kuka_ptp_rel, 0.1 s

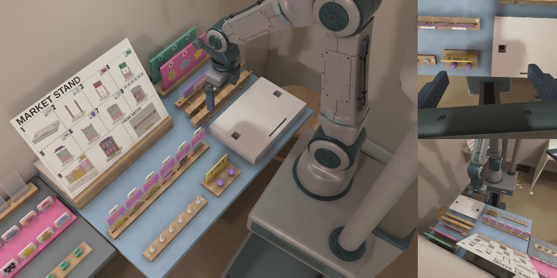R joints -1 7 -6 129 1 44 -6, 412 -30 275, 0 0 -100, 0 -100 0, 110. Torso joints 579. Base. Camera 3 664 1218, 31 -47 -83, -83 -55 1

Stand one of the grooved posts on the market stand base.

PTP_REL {A1 -0.02, A2 -0.10, A3 0.00, A4 0.09, A5 -0.02, A6 -0.02, A7 0.04}
SET_base({forward 6.9, left 0.0, turn_left 0.00})
